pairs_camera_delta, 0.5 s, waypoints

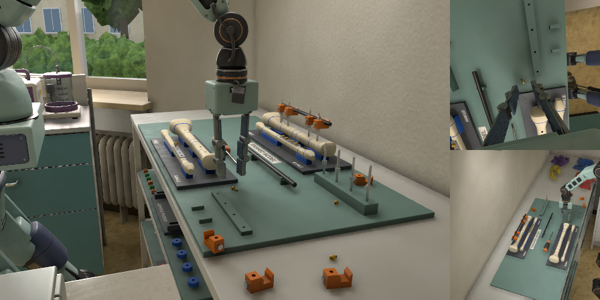R 14 35 876, 0 96 29, -92 12 -38, 34. Base. Camera 357, 0 -96 -29

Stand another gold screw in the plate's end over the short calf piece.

position x=-3 y=+3 z=+4 rotation rx=+0.3 ry=-22.9 rz=-6.8 grip=+1 | base forward=+0 left=+0 turn_left=+0.0
